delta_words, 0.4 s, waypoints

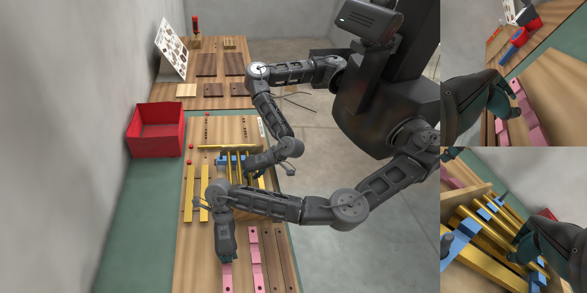R 110 834 665, -11 98 18, -99 -10 -3, 7, tips 15 31 124, 16 61 126, 7 45 63, -10 43 56. L 9 848 362, 17 99 0, -3 0 100, 11, tips 15 -28 124, 15 -65 125, 6 -43 74, -10 -40 66. Base. Camera 1698, -1 70 71, 100 1 0

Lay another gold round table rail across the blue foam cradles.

R left 2 up 21 away 5 ccw 2 open 6t500497500i500505500m500499501r500500501 L right 0 open 1t500500500i499499500m500500499r500500500 B500500500
